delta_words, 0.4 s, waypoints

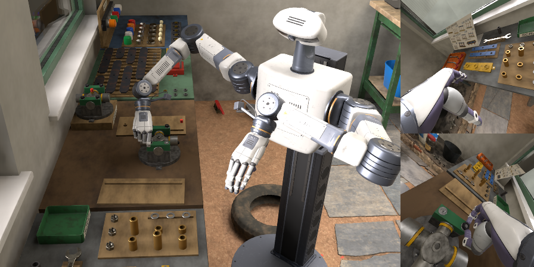R -205 987 1516, -1 100 -1, 10 0 -100, 4, tips 12 32 107, 19 59 108, 7 44 64, -10 41 57, -22 40 52. L 125 785 1036, 0 100 0, 66 0 75, 96, tips 15 12 123, 21 -106 124, 4 -106 125, -13 -107 122, -28 -104 102. Base. Camera 1085, 0 52 85, 100 -1 0

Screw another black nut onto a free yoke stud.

R right 3 down 1 cw 11 close 4t508525483i504478484m500501498r500500500l500500500 L right 1 tipaway 0 B500500500
